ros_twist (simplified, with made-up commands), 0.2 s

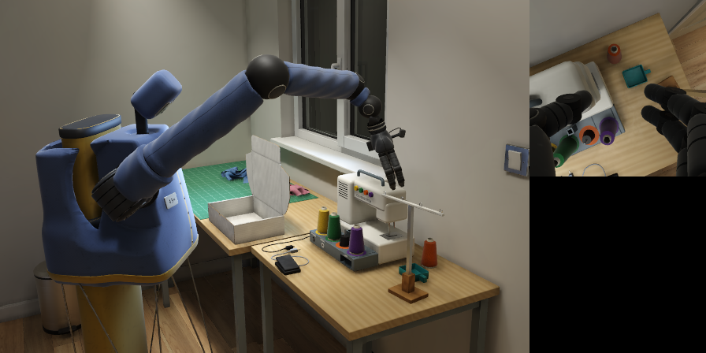R 876 184 333, 31 5 -95, 17 -99 0, 63, tips 0 -44 177, 15 42 178, -15 42 178. Camera 834 -1647 858, -21 94 -27, 98 21 -4

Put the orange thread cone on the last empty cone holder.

twist: {linear: {x: 0.181, y: -0.074, z: -0.109}, angular: {x: -0.03, y: -0.01, z: 0.20}}
gripper: {position: 0.064}
thumb: {thumb_x: 0.000, thumb_y: 0.000, thumb_z: 0.000}
index: {index_x: 0.000, index_y: 0.000, index_z: 0.000}
middle: {middle_x: 0.000, middle_y: 0.000, middle_z: 0.000}
